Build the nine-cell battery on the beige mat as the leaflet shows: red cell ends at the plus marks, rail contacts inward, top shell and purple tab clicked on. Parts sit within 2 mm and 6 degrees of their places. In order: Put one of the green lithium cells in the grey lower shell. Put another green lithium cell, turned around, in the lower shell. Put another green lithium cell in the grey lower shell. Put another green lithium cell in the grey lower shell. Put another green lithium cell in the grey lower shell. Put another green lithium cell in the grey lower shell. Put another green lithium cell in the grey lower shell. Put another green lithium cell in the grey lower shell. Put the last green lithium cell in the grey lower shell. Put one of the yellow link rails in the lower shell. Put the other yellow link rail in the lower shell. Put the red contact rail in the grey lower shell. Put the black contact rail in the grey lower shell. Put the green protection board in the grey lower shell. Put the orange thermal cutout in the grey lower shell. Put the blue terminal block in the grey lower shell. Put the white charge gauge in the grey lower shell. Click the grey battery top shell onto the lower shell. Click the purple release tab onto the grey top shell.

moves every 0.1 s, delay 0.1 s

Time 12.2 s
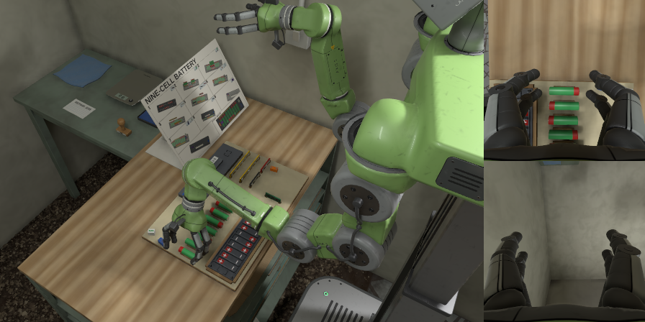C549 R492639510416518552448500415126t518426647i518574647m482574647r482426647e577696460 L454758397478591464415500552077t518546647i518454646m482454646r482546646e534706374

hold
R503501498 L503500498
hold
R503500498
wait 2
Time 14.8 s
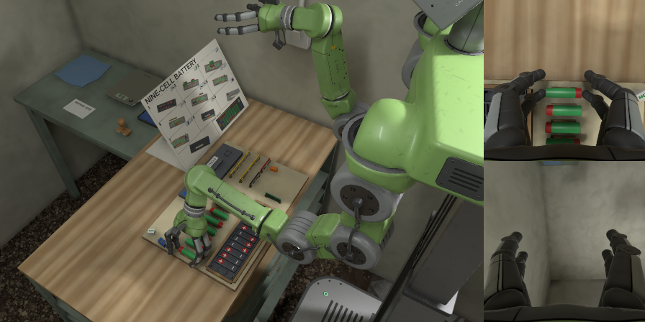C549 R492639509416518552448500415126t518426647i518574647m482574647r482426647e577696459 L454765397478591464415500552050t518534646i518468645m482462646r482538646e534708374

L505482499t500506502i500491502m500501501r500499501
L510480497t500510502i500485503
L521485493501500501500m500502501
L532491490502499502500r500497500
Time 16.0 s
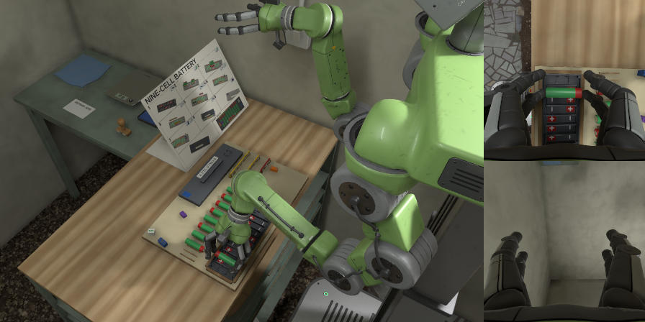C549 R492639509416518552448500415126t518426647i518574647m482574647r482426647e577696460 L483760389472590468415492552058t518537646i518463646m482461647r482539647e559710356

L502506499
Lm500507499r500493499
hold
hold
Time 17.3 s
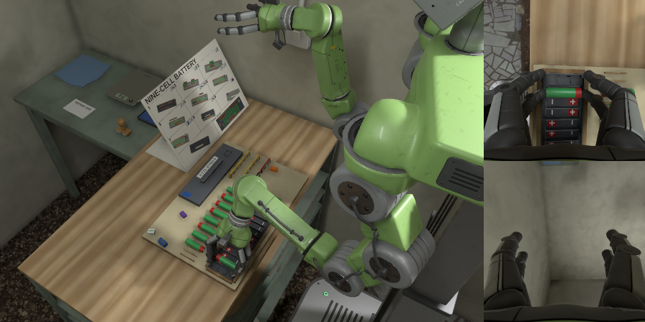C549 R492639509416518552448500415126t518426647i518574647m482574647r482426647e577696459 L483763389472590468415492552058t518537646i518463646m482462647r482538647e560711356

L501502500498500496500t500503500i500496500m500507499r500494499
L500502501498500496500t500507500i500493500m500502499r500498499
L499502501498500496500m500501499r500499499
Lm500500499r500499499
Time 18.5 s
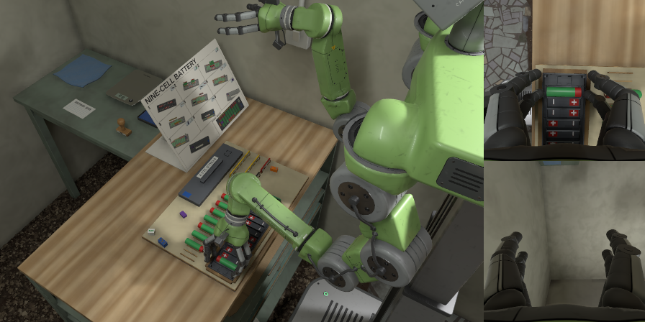C549 R492639509416518552448500415126t518426647i518574647m482574647r482426647e577696459 L482762390478591465415499552072t518544646i518456646m482456646r482543646e556710359

L494487504
L485490509
L476494515m500499500
L467497521
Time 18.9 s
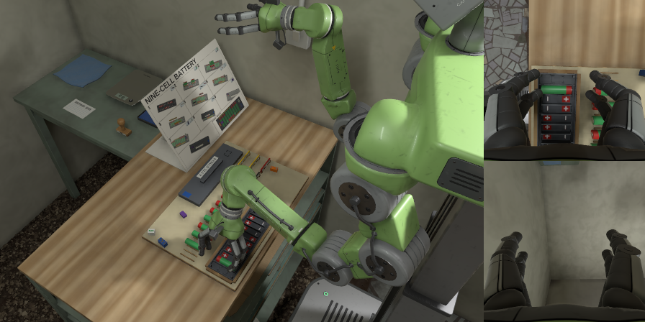C549 R492639509416518552447500415126t518426647i518574647m482574647r482426647e577696459 L476758393478591464415499552077t518547646i518454646m482454646r482546646e551709364

L463500523
L465502522500500500500
L471504518
L481503512
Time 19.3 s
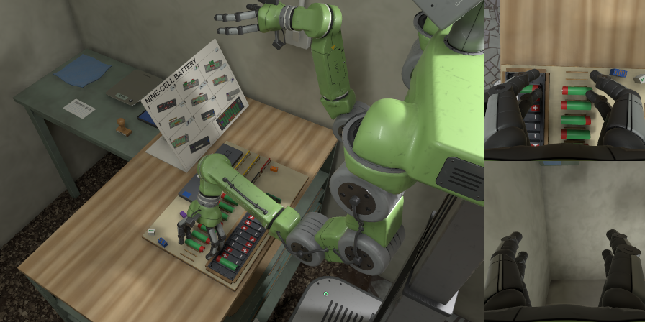C549 R492639510416518552447500415126t518426647i518574647m482574647r482426647e577696459 L461759403479591463414501552077t518547646i518454646m482454646r482546646e537707375

L491502506
L498501501
hold
hold
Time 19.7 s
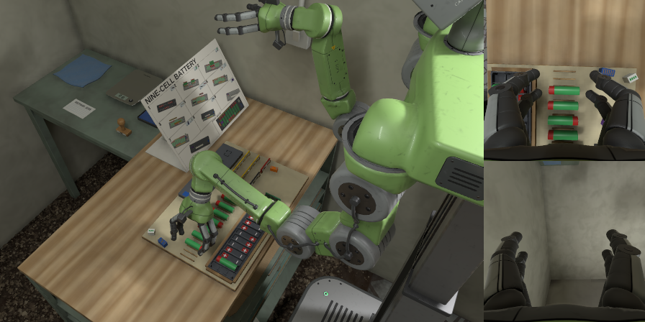C549 R492639509416518552448500415126t518426647i518574647m482574647r482426647e577696459 L458759405478591464414500552077t518547646i518454646m482454646r482546646e534706377

hold
L501504500
L501507500
L502509499500501500500
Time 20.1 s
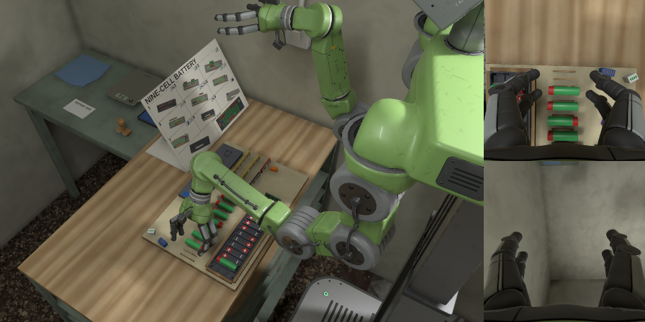C549 R492639509416518552448500415126t518426647i518574647m482574647r482426647e577696459 L458761405478591464414500552077t518547646i518454646m482454646r482546646e534707377

L502510498
L502510498
L501508499t500497500i500503500m500503500r500497500
L502506499t500495500i500505500m500505500r500494500
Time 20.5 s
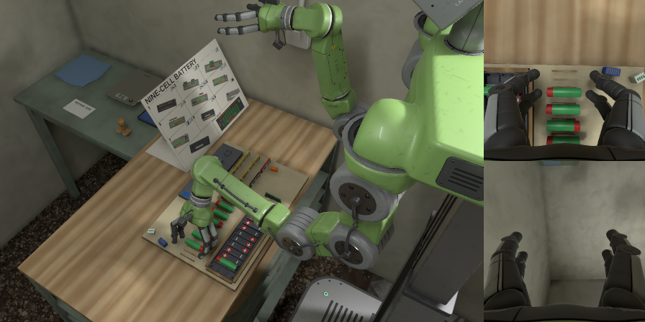C549 R492639509416518552448500415126t518426647i518574647m482574647r482426647e577696459 L458765405478591464415500552076t518546646i518454646m482454646r482545646e535708377

L502504499t500495500i500505500m500505500
Lt500495500i500505500m500505500r500495500
Lt500495500i500505500m500505500r500496500
Lt500499500i500502500m500502500r500498500
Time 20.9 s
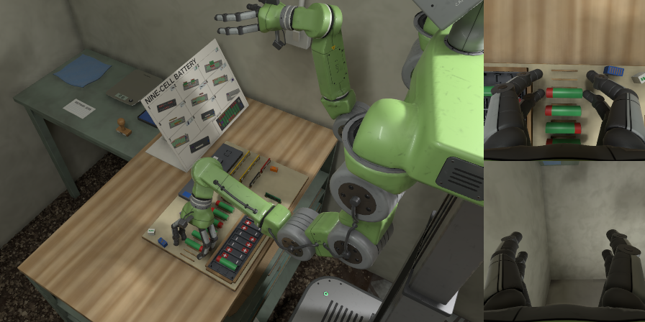C549 R492639509416518552448500415126t518426647i518574647m482574647r482426647e577696459 L458766405478591464415500553064t518540646i518460646m482460646r482540646e535708377

Lt500496500i500507500m500507500r500492500
L501499499t500491499i500514498m500515498r500485498
L501493499t500486498i500520496m500522496r500478496
L502487499t500501500i500497500m500502500r500499500
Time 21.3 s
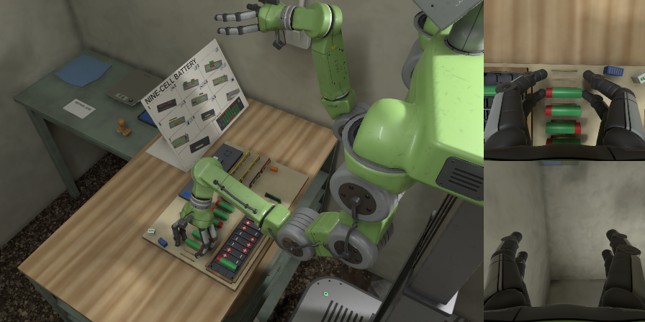C549 R492639509416518552448500415126t518426647i518574647m482574647r482426647e577696459 L458765405478591464415500553043t518531646i518472645m482462647r482538646e535708377

L503482499501498501500t500506501m500502500
L504481499503494502500
L506486498506486503500m500503500r500497500
L509494497510478504500m500504500
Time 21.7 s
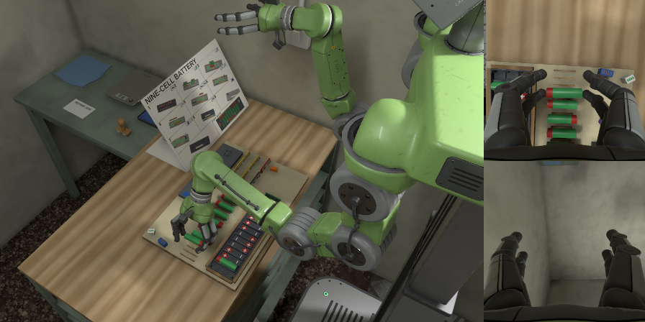C549 R492639509416518552448500415126t518426647i518574647m482574647r482426647e577696459 L459758405479592467410495544057t518537647i518464646m482461647r482539647e535707376

L512498496514469505500r500496500
L515498496517463506500
L516498495518458505500m500505499r500495500
L517498496518456503500
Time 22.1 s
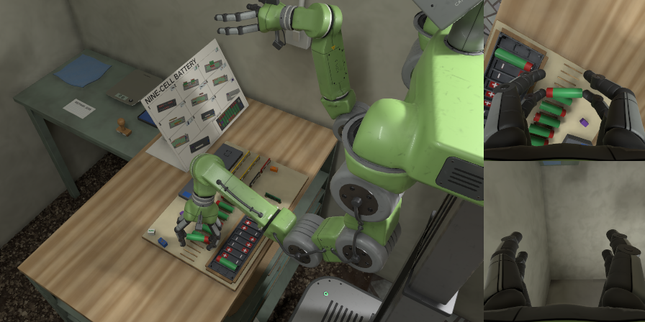C549 R492639509416518552448500415126t518426647i518574647m482574647r482426647e577696459 L465757404485597479402483492058t518537647i518463646m482461647r482539647e539709371

L516498496516455501500r500495500
L516499496515455499500m500505500r500494500
L516500496515455497500m500506500
L517500496514455496500r500493500
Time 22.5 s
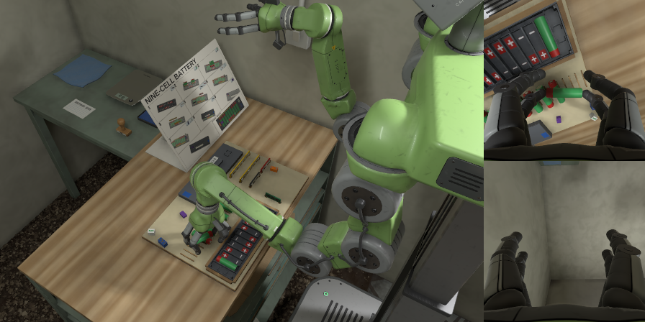C549 R492639509416518552448500415126t518426647i518574647m482574647r482426647e577696459 L471756403494600496428492431058t518537647i518463646m482461647r482539647e543712367

L517500495513455494500r500493499
L516500495512455492500m500507499
L516501496511454489500
L516501496510455488500r500493499
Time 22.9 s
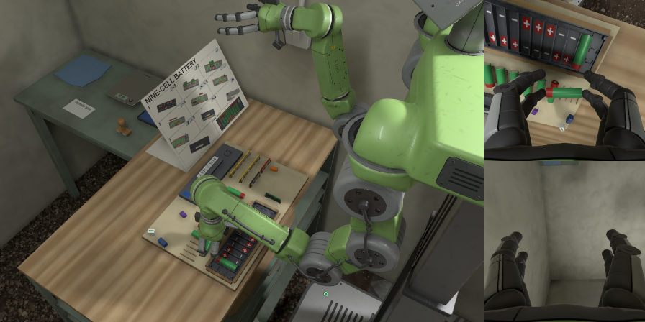C549 R492639509416518552448500415126t518426647i518574647m482574647r482426647e577696459 L478756402502599512487512402058t518537647i518463646m482461647r482539647e547715363

L516502496509456486500m500508499r500492499
L516502496508456484500
L516503496507457483500
L516503496506459482500r500491499
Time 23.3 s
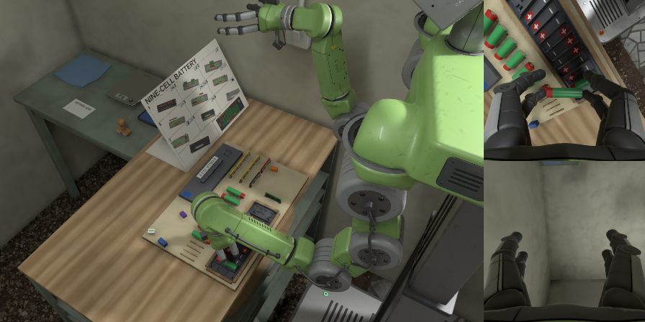C549 R492639509416518552448500415126t518426647i518574647m482574647r482426647e577696459 L485756401511595528551519416058t518537647i518463646m482462647r482539647e552717360

L514503496505465483500m500509499r500491498
L511503497503473486500
L507508498502483491500r500491498
L504513499501491495500r500490499
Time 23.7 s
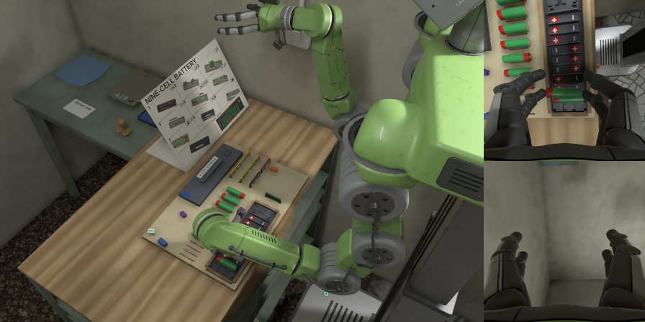C549 R492639509416518552448500415126t518426647i518574647m482574647r482426647e577696459 L489758400516591539583509445058t518537647i518463646m482462647r482538646e555718359

L502513499m500510499r500490499
L502511499500499500500
Lm500510498
L502502499500500500500m500511498
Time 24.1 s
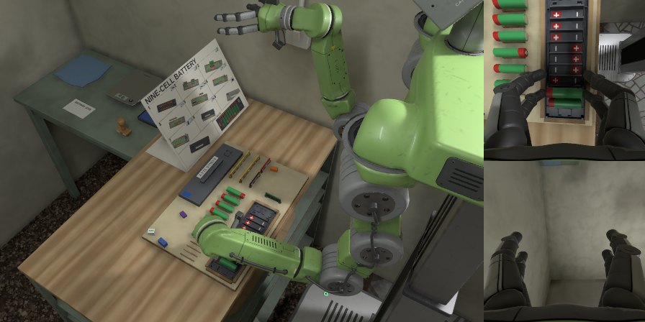C549 R492639509416518552448500415126t518426647i518574647m482574647r482426647e577696459 L489762400516590540585508448058t518537647i518463646m482462647r482538646e556719359

Lr500489499
hold
hold
L500502499r500488499
L500504500m500511499
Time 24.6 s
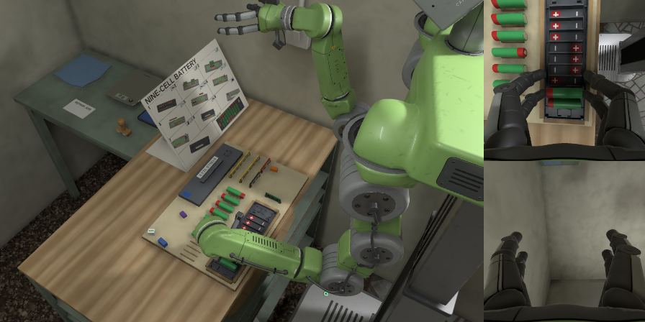C549 R492639509416518552448500415126t518426647i518574647m482574647r482426647e577696459 L489763400516590540585508448058t518537647i518463646m482462646r482538647e556719359

L500504500
L501503499r500487498
L503502498m500512498
hold
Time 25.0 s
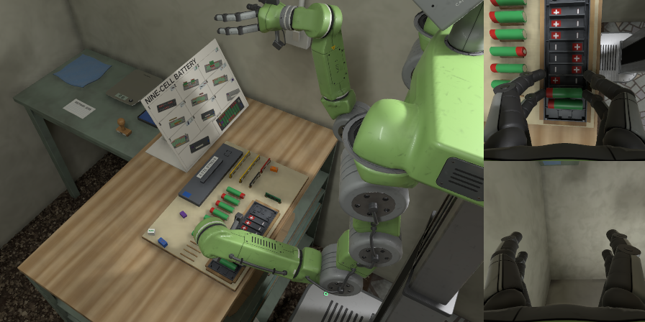C549 R492639509416518552448500415126t518426647i518574647m482574647r482426647e577696459 L489764400516590540585508448058t518537647i518463646m482462647r482538647e556719359

L502501498499500498500m500513498
L501502499498500496500t500503500i500497501m500510499r500490499
L500502500497500496500t500507500i500493500m500505499r500495499
L499502501497500496500m500504499r500496499
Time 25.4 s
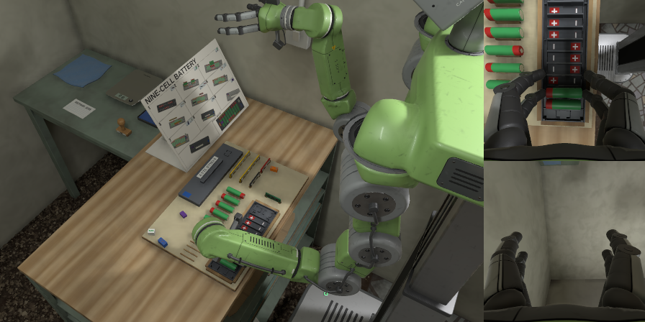C549 R492639509416518552448500415126t518426647i518574647m482574647r482426647e577696459 L489765400520591537585503448063t518540647i518461647m482461647r482538647e554719359

Lm500503500r500497500
Li500498500m500502500r500498500
L502500499500500500500r500499500
Lm500501500r500499500
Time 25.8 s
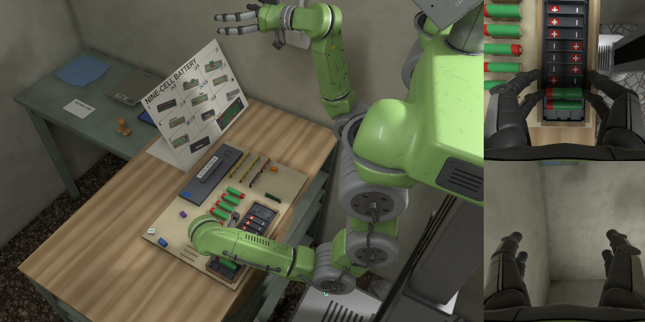C549 R492639509416518552448500415126t518426647i518574647m482574647r482426647e577696459 L489765400522591536585500448072t518544647i518456646m482461647r482539647e552719360

L501500499m500500499r500501500
Lm500499500r500501500
L501499499m500498500r500502500
L501496499m500498500r500502500
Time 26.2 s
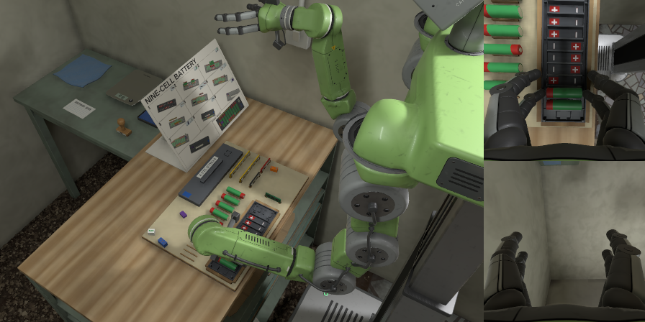C549 R492639509416518552448500415126t518426647i518574647m482574647r482426647e577696459 L489765400522591536585500448072t518544647i518456646m482460646r482540647e552719360

L501492499t500502500i500499500m500496500r500504500
L501488499500502501500t500503500i500497500m500495500r500505500
L500486501500506503500m500495500
L498490503499514507500i500498500r500503500
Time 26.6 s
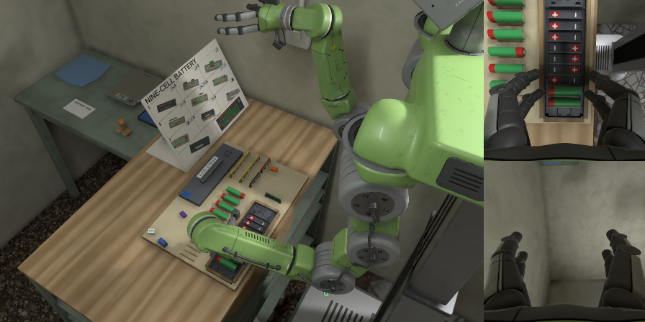C549 R492639509416518552448500415126t518426647i518574647m482574647r482426647e577696459 L489760400522591535583502445076t518546647i518454646m482455646r482545647e551718360

L496495505499522511500
L494498507499531514500
L492498508498538517500
L491498509496542517500
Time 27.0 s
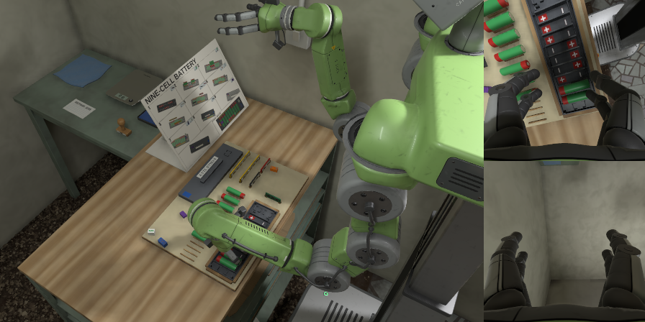C549 R492639509416518552447500415126t518426647i518574647m482574647r482426647e577696459 L486758403516595525552514415077t518547647i518454646m482454646r482546647e549717362

L491498509495544516500
L491498510494545514500
L491499510493546513500
L491499510492546511500
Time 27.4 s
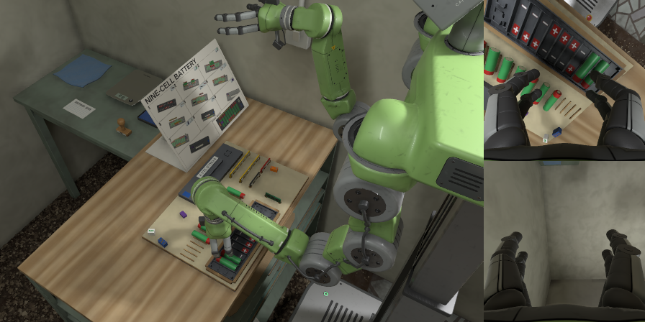C549 R492639509416518552447500415126t518426647i518574647m482574647r482426647e577696459 L481758407507599509486510401077t518547647i518454646m482454646r482546647e545715365

L491499509492546509500
L491500509490545507500
L491501510489545505500
L491501510488546503500
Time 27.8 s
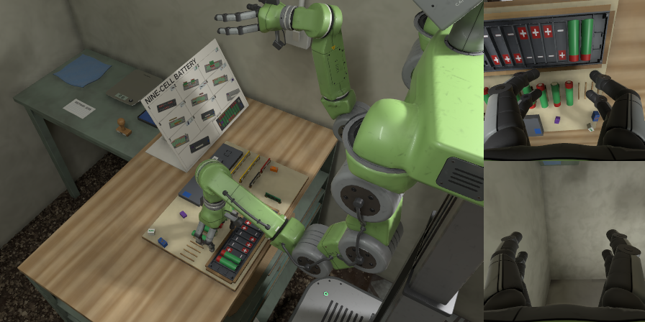C549 R492639509416518552447500415126t518426647i518574647m482574647r482426647e577696459 L476758411497600493428493431077t518547647i518454646m482454646r482546647e542712370

L491501509487546502500
L491501509486545500500
L491501510485545499500
L491502509484544497500
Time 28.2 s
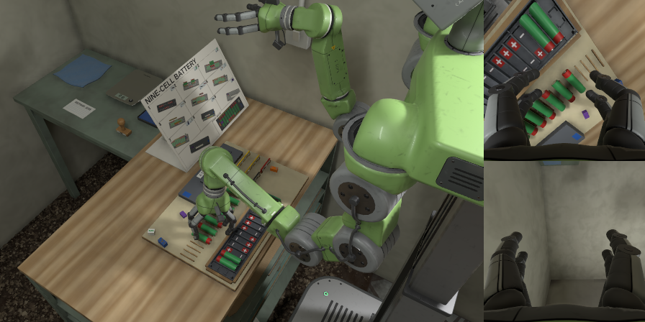C549 R492639509416518552447500415126t518426647i518574647m482574647r482426647e577696459 L471758415487597478401485493077t518547647i518454646m482454646r482546647e538709375

L492502508483541496500
L493502507485535495500
L495503506488528495500
L498502503492518497500
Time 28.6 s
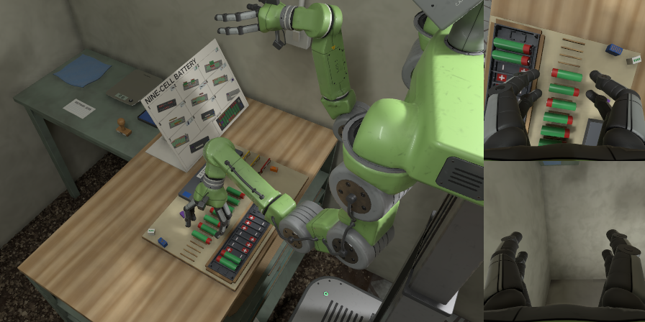C549 R492639510416518552447500415126t518426647i518574647m482574647r482426647e577696459 L468759418480592466411497545077t518547647i518454646m482454646r482546647e535706381

L499501501496509499500
L501501499499503499500
hold
L501500498500500500500
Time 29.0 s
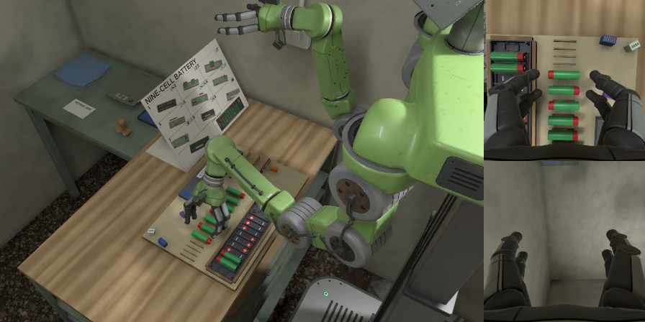C549 R492639509416518552448500415126t518426647i518574647m482574647r482426647e577696459 L467760419478591464415500552077t518547647i518454646m482454646r482546647e535705382

L501500499
hold
L502503499
L502506499
L502509498500501501500
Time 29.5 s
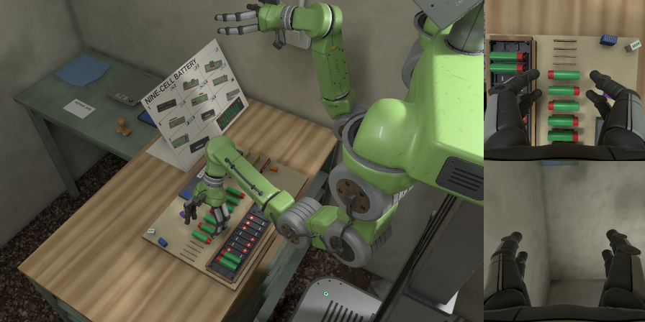C549 R492639510416518552448500415126t518426647i518574647m482574647r482426647e577696459 L467761419478591464415500552077t518547647i518454646m482454646r482546647e535705382

L501510498
L501509498
L501508499t500497500i500503500m500503500r500497500
L502506499t500495500i500505500m500505500r500495500
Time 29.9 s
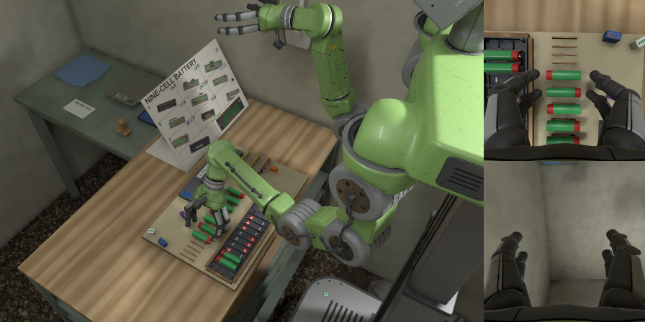C549 R492639509416518552448500415126t518426647i518574647m482574647r482426647e577696459 L467765419477590464415500553076t518546647i518454646m482454646r482546647e535707382

L502503499t500495500i500505500m500505500
Lt500495500i500505500m500505500r500495500
Lt500495500i500505500m500505500r500495500
Lt500499500i500501500m500501500r500499500
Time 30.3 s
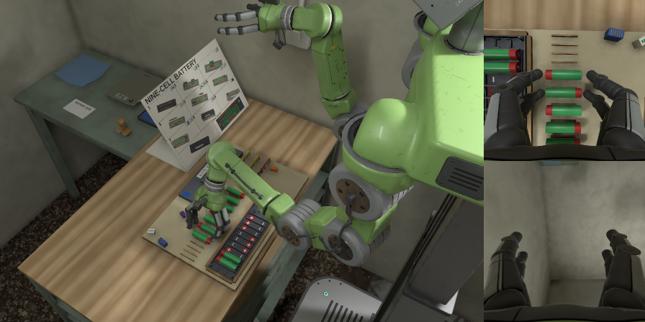C549 R492639510416518552448500415126t518426647i518574647m482574647r482426647e577696459 L467765419477590464415500553064t518540647i518460646m482460646r482540647e535707382

Lt500496500i500507500m500507500r500493500
Lt500491499i500514498m500514498r500486498
L501494498t500485497i500521496m500522496r500478496
L502487498t500501500i500498500m500502500r500498500
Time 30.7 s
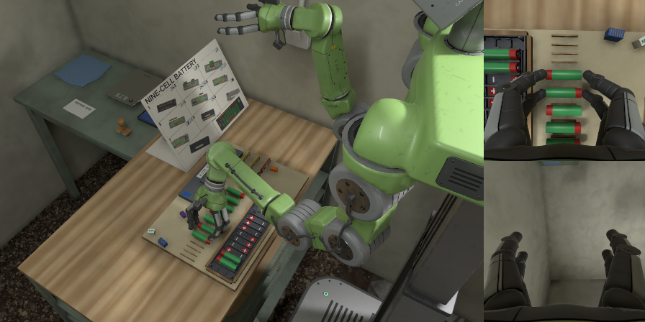C549 R492639510416518552448500415126t518426647i518574647m482574647r482426647e577696459 L467765419477590464415500553043t518531646i518472645m482462646r482538647e535707382

L504481496i500491502
L508480493
L516484486501500501500m500503500
L524491478501499502500r500497499
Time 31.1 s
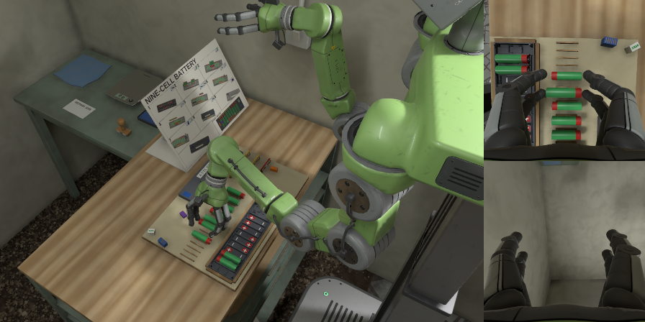C549 R492639510416518552448500415126t518426647i518574647m482574647r482426647e577696459 L470757416476591465415498553057t518537646i518464647m482461647r482539647e539706379

L532497471501499503500m500504500r500496499
L536500467501500503500
L535503469501500502500m500505500r500495500
L530505473501499502500
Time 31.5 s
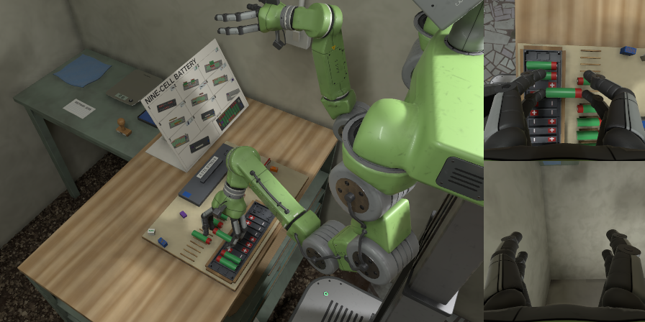C549 R492639509416518552448500415126t518426647i518574647m482574647r482426647e577696459 L483756404473590467415494553057t518537646i518464647m482461647r482539646e552709364

L520511482m500506500r500495500
L511516490
L505515496500500500500r500494499
L503511499m500507499
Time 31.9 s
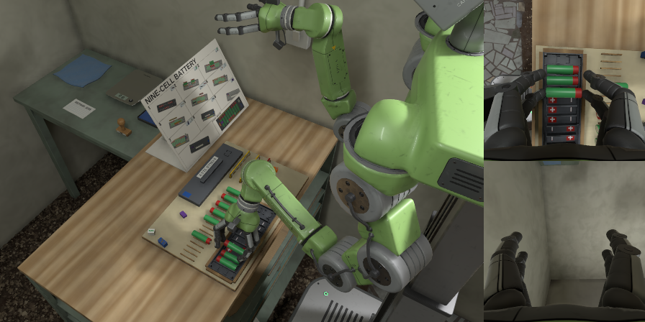C549 R492639509416518552448500415126t518426647i518574647m482574647r482426647e577696460 L489761399472590468415492552057t518537646i518464647m482461647r482539647e557710358

L502506499
Lr500493499
Lm500507499
L501500499
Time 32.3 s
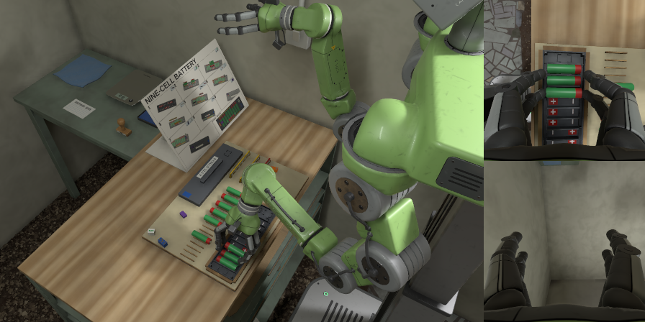C549 R492639509416518552448500415126t518426647i518574647m482574647r482426647e577696459 L489762399472590468415492552057t518537646i518464647m482462647r482539646e557711357

Lm500508499r500492500
hold
L500501500
Lr500491499
Lm500509499
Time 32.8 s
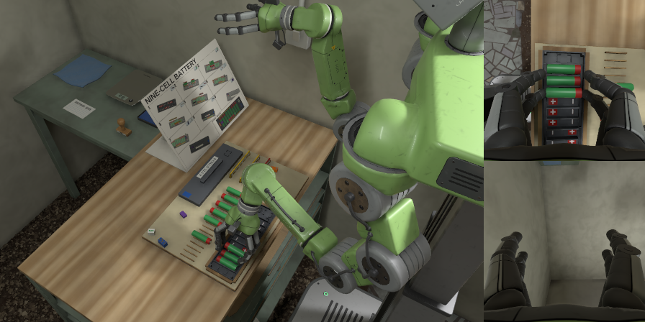C549 R492639509416518552448500415126t518426647i518574647m482574647r482426647e577696459 L488762399472590468415492552057t518537646i518464647m482462647r482539647e557711358

hold
Lm500509498r500490498
hold
Lm500510498
L501502500r500490499
L501503500
L501504499m500511499
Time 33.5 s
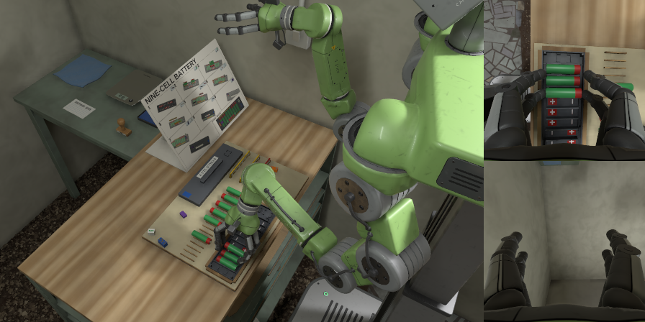C549 R492639509416518552448500415126t518426647i518574647m482574647r482426647e577696459 L488763399472590468415492552057t518537646i518464647m482461646r482538647e557711358

L502503498r500489499
L504502498
Lm500511499
L502502499498500498500m500512499
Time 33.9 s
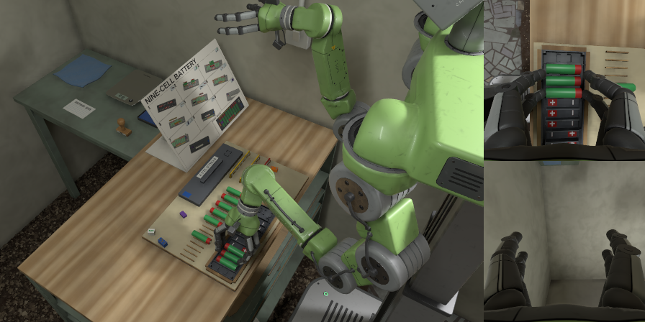C549 R492639509416518552448500415126t518426647i518574647m482574647r482426647e577696459 L489764399472590468415492552057t518537646i518464647m482462646r482538647e557711357

L500502500497500496500t500506500i500493500m500506500r500495499
L499502500497500495500t500507500i500492500m500503500r500497499
L499502501498500496500m500502500r500497499
L500501500m500501499r500498499
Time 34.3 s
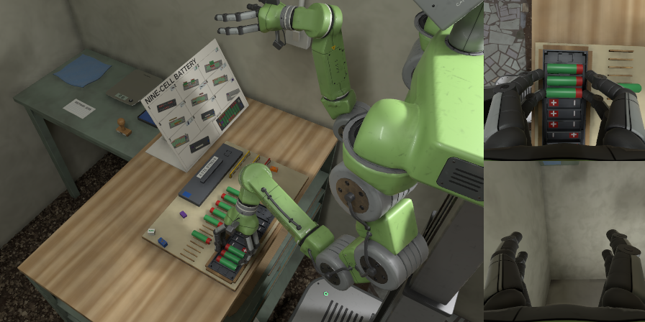C549 R492639510416518552448500415126t518426647i518574647m482574647r482426647e577696459 L488764399477591464415499552068t518542646i518458647m482462647r482539646e555710361

Lm500500499r500499500
Lm500499500
Lm500499500r500501500
Lm500498500r500501500
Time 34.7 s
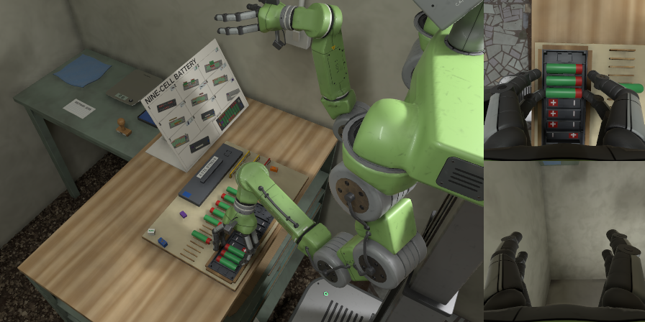C549 R492639509416518552448500415126t518426647i518574647m482574647r482426647e577696459 L488764399478591464415500552072t518544646i518456647m482460646r482540646e555710361

Lm500498500r500503500
L501500499m500497500r500503500
L502497499r500503500
L502492499t500502500i500498500m500496500r500504500
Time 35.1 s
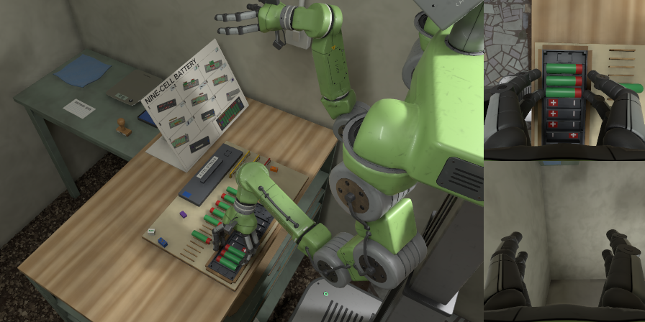C549 R492639509416518552448500415126t518426647i518574647m482574647r482426647e577696459 L488764399478591464415500552072t518544646i518456647m482458646r482542646e555710361

L501488502t500503500m500496500r500504500
L499487506i500498500
L495490514
L491494524
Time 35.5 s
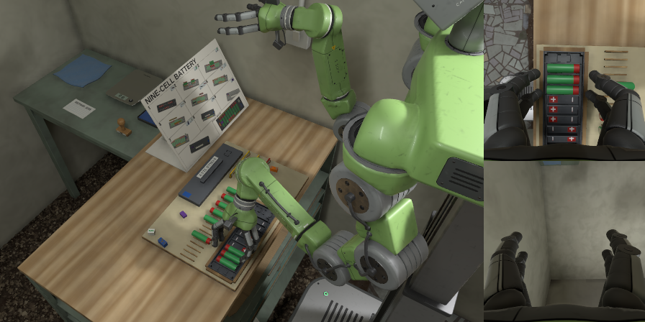C549 R492639509416518552448500415126t518426647i518574647m482574647r482426647e577696459 L488759401477591464415500552076t518546646i518454647m482454646r482546646e553709363

L488496535
L485497542
L484499545
L485501543
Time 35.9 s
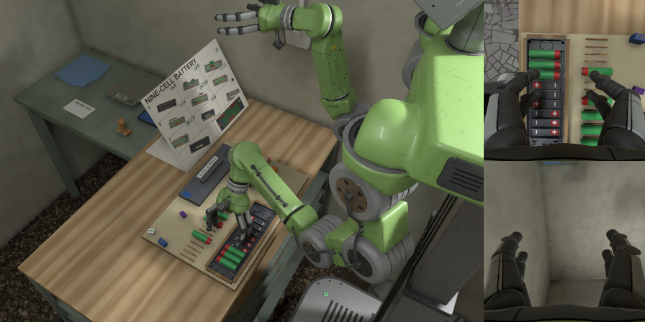C549 R492639509416518552447500415126t518426647i518574647m482574647r482426647e577696459 L482758416478590463415500552076t518546646i518454647m482454646r482546646e543706378

L488503537
L491504529
L494504518
L498502509
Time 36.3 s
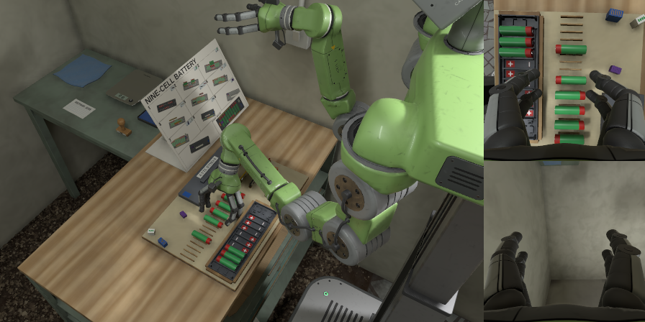C549 R492639510416518552447500415126t518426647i518574647m482574647r482426647e577696459 L476759431478590463415500552076t518546646i518454647m482454646r482546646e536703389

L500501502
hold
hold
hold
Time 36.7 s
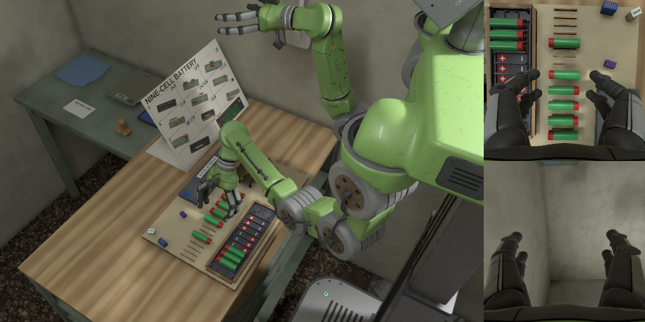C549 R492639509416518552448500415126t518426647i518574647m482574647r482426647e577696459 L476760433478590464415500552076t518546646i518454647m482454646r482546646e535703390

hold
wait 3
L502499497
hold
L501500498
